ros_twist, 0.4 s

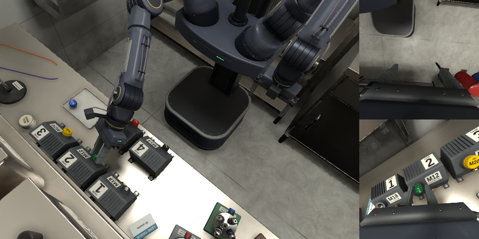R 800 17 76, 71 0 -71, -29 -91 -29, 30. L 316 325 164, 0 0 -100, 0 100 0, 110. Camera 893 351 840, -42 -26 -87, -64 77 8

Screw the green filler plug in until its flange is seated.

right_twist: {linear: {x: 0.000, y: 0.000, z: 0.000}, angular: {x: -0.41, y: 0.00, z: 0.41}}
right_gripper: {position: 0.000}
left_twist: {linear: {x: 0.000, y: 0.000, z: 0.000}, angular: {x: 0.00, y: 0.00, z: 0.00}}
left_gripper: {position: 0.110}
